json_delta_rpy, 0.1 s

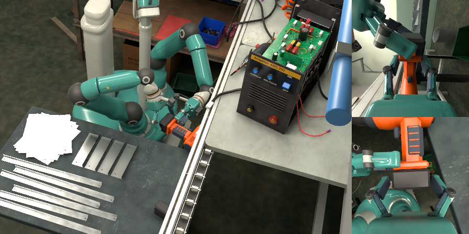R 258 -310 709, 47 -17 -87, -34 -94 0, 96. L 303 -296 712, -34 -94 -1, -1 1 -100, 54. Camera 581 -1707 2342, -13 66 -74, 96 27 6

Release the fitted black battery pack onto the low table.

{"right": {"position": {"x": -0.1, "y": -0.4, "z": -0.6}, "grip": 0.58}, "left": {"grip": 0.46}}
